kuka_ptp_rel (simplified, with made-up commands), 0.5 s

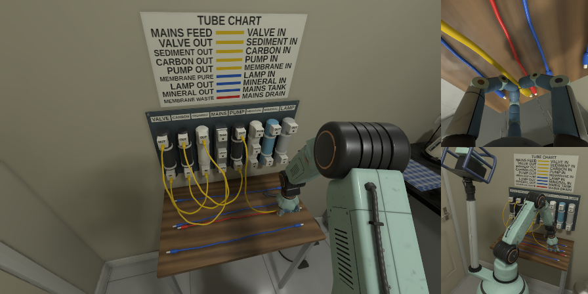R joints 15 36 107 -14 23 54, 466 -166 843, 8 -16 -98, 55 -81 18, 1, tips 0 -1 131, 12 9 131, -8 5 130. Torso joints 281. Base. Head -8 36. Camera 59 198 1547, 80 -11 -59, -14 -99 0

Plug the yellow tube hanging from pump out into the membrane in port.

PTP_REL {A1 -1.60, A2 -4.22, A3 -4.77, A4 6.34, A5 2.95, A6 -34.13}
GRIP(8.0)
SET_thumb({thumb_x 0.0, thumb_y 4.6, thumb_z -5.1})
SET_index({index_x -4.7, index_y -3.2, index_z -7.3})
SET_middle({middle_x 5.8, middle_y -3.4, middle_z -7.3})
